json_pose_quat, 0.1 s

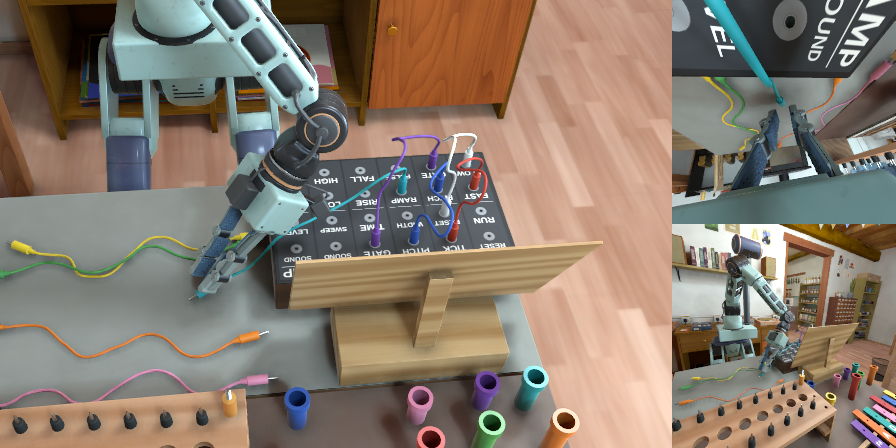R 522 44 49, 23 -57 -79, 93 37 0, 21. Base. Camera 1192 105 933, -64 11 -76, 11 99 5
{"arm": {"position": [0.522, 0.044, 0.049], "rotation": [0.270, 0.532, 0.781, -0.183], "gripper": 0.021}, "base": [0.000, 0.000, 0.000]}

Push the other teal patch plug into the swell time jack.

{"arm": {"position": [0.523, 0.043, 0.036], "rotation": [0.269, 0.532, 0.782, -0.182]}}
